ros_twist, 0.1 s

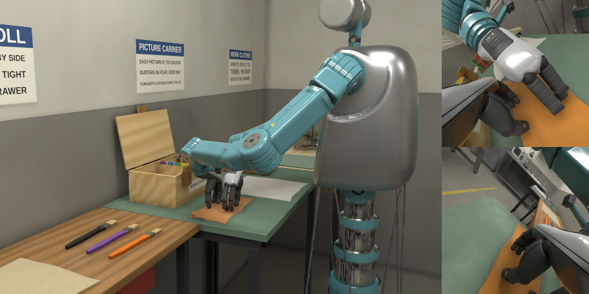R 380 182 16, -1 0 -100, -1 100 0, 41, tips 15 18 124, 21 75 125, 4 75 125. L 455 182 16, 0 0 -100, -1 100 0, 41, tips 15 -19 125, 21 -75 126, 4 -74 125. Base. Camera -145 1436 465, 41 -89 -18, -91 -42 1

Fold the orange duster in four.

right_twist: {linear: {x: 0.000, y: 0.000, z: 0.000}, angular: {x: 0.00, y: 0.00, z: 0.00}}
right_gripper: {position: 0.033}
right_thumb: {thumb_x: -0.010, thumb_y: 0.008, thumb_z: 0.000}
right_index: {index_x: 0.000, index_y: -0.021, index_z: 0.000}
right_middle: {middle_x: 0.000, middle_y: -0.034, middle_z: 0.000}
left_twist: {linear: {x: 0.000, y: 0.000, z: 0.000}, angular: {x: 0.00, y: 0.00, z: 0.00}}
left_gripper: {position: 0.032}
left_thumb: {thumb_x: 0.000, thumb_y: -0.020, thumb_z: 0.000}
left_index: {index_x: 0.000, index_y: 0.030, index_z: 0.000}
left_middle: {middle_x: 0.000, middle_y: 0.020, middle_z: 0.000}
cmd_vel: {linear: {x: 0.000, y: 0.000}, angular: {z: 0.00}}
